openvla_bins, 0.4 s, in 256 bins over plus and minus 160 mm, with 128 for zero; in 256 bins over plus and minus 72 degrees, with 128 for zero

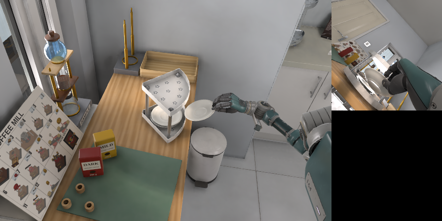R 227 -10 1311, -92 16 35, -38 -52 -77, 0, tips 16 41 122, 21 53 125, 2 50 123, -13 48 121, -28 51 110. Base. Camera 993, 5 -73 -69

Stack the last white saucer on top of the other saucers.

104 126 130 130 126 126 1 128 128 128 128 128 128 128 128 128 128 128 128 128 128 128 128 128 128
